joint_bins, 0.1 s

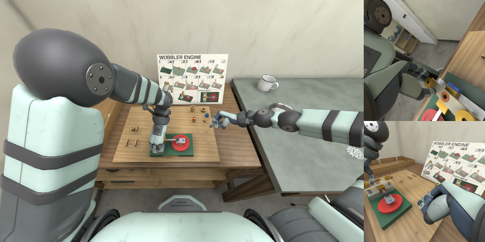R joints 141 53 14 121 -8 -16 -29, 443 -139 140, -25 68 -69, 94 35 0, 0, tips 18 37 68, 14 41 105, 5 37 62, -9 34 56. L joints 142 -13 13 104 -13 -73 -164, 366 103 114, 1 1 -100, 97 -23 0, 30, tips 13 -18 105, 20 -61 106, 5 -60 105, -8 -34 55. Torso joints 750. Base. Head 0 53. Camera 129 -3 595, 60 0 -80, 0 -100 0

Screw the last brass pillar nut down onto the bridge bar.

127 128 128 128 128 129 127 0 128 128 128 128 128 128 128 128 128 128 128 128 123 154 139 133 145 139 155 95 128 128 128 128 128 128 128 128 128 128 128 128 129 128 128 128 128 128
